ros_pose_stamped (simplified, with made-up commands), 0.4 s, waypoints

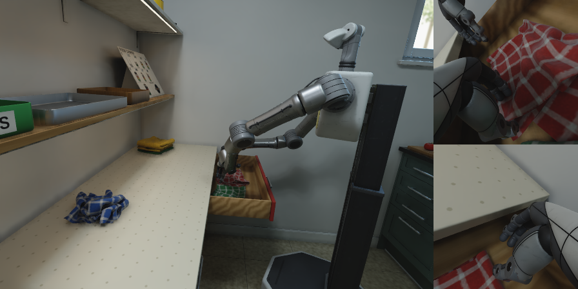R 723 -253 759, 10 15 -98, 84 -54 0, 40, tips 14 23 135, 25 79 135, 6 78 136, -11 79 132. L 645 -70 698, 17 -1 -99, -44 89 -9, 44, tips 14 -21 134, 25 -81 136, 7 -81 135, -11 -81 131. Base. Camera 54 1237 1313, 42 -87 -26, -89 -46 7
right_pose: {position: {x: 0.7233, y: -0.2534, z: 0.7588}, orientation: {x: -0.874, y: -0.478, z: -0.079, w: 0.043}}
right_gripper: {position: 0.0397}
right_thumb: {thumb_x: 0.0139, thumb_y: 0.0226, thumb_z: 0.1346}
right_index: {index_x: 0.0251, index_y: 0.0787, index_z: 0.1354}
right_middle: {middle_x: 0.0063, middle_y: 0.0783, middle_z: 0.1357}
right_ring: {ring_x: -0.0112, ring_y: 0.0795, ring_z: 0.1317}
left_pose: {position: {x: 0.6446, y: -0.0699, z: 0.6977}, orientation: {x: -0.228, y: 0.970, z: -0.026, w: 0.079}}
left_gripper: {position: 0.0439}
left_thumb: {thumb_x: 0.0137, thumb_y: -0.0209, thumb_z: 0.1340}
left_index: {index_x: 0.0247, index_y: -0.0809, index_z: 0.1357}
left_middle: {middle_x: 0.0066, middle_y: -0.0811, middle_z: 0.1351}
left_ring: {ring_x: -0.0110, ring_y: -0.0810, ring_z: 0.1314}
base: {forward: 0.0000, left: 0.0000, turn_left: 0.000}

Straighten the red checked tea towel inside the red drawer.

right_pose: {position: {x: 0.7234, y: -0.2535, z: 0.7590}, orientation: {x: -0.871, y: -0.484, z: -0.080, w: 0.040}}
right_thumb: {thumb_x: 0.0136, thumb_y: 0.0227, thumb_z: 0.1346}
right_index: {index_x: 0.0251, index_y: 0.0781, index_z: 0.1354}
right_ring: {ring_x: -0.0112, ring_y: 0.0794, ring_z: 0.1317}
left_pose: {position: {x: 0.6450, y: -0.0701, z: 0.6934}, orientation: {x: -0.228, y: 0.970, z: -0.028, w: 0.079}}
left_gripper: {position: 0.0436}
left_thumb: {thumb_x: 0.0133, thumb_y: -0.0215, thumb_z: 0.1337}
left_index: {index_x: 0.0247, index_y: -0.0806, index_z: 0.1352}
left_middle: {middle_x: 0.0066, middle_y: -0.0814, middle_z: 0.1350}
left_ring: {ring_x: -0.0110, ring_y: -0.0809, ring_z: 0.1314}
base: {forward: 0.0003, left: -0.0008, turn_left: 0.000}
